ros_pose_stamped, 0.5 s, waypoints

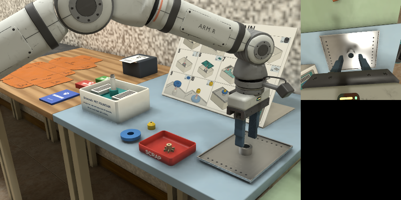R 735 -223 51, -1 1 -100, -99 -15 1, 48. Camera 150 -690 444, 52 77 -37, 82 -57 -6
pose: {position: {x: 0.7353, y: -0.2233, z: 0.0508}, orientation: {x: -0.760, y: 0.650, z: 0.006, w: 0.001}}
gripper: {position: 0.0479}

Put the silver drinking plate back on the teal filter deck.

pose: {position: {x: 0.7359, y: -0.2223, z: 0.0222}, orientation: {x: -0.760, y: 0.650, z: 0.006, w: 0.000}}
